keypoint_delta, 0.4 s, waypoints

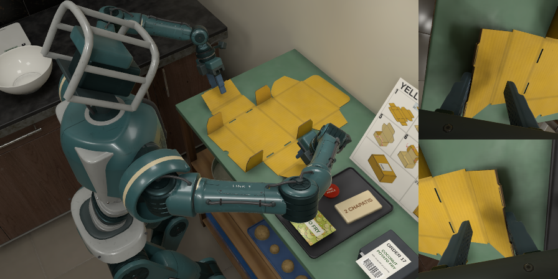R 181 1194 946, -25 91 33, 53 41 -74, 47. L -82 1195 1312, 25 91 -33, 53 -41 -74, 46. Base. Camera 1243, -7 74 66, 100 10 0

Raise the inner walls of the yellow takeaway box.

R492487514513510480479486528 L509488487485508517519484471 B500499500
